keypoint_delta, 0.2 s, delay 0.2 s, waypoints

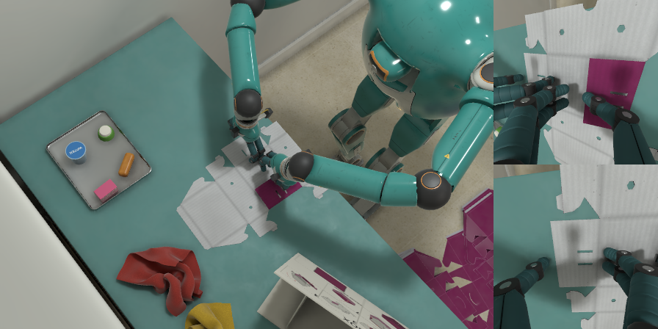R 57 1607 800, 0 100 1, 61 1 -80, 80, tips 0 -49 146, 12 49 147, -12 48 146. L 131 1586 706, -26 91 34, 54 42 -73, 19, tips 0 18 145, 12 -18 146, -12 -18 146. Base. Camera 1624, 4 91 42, 100 -4 0

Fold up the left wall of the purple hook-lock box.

R501503500496500505501502498t500500500i500504501m500500500 L511444486520508473512514483t500502500i500499500m500499500 B500500500
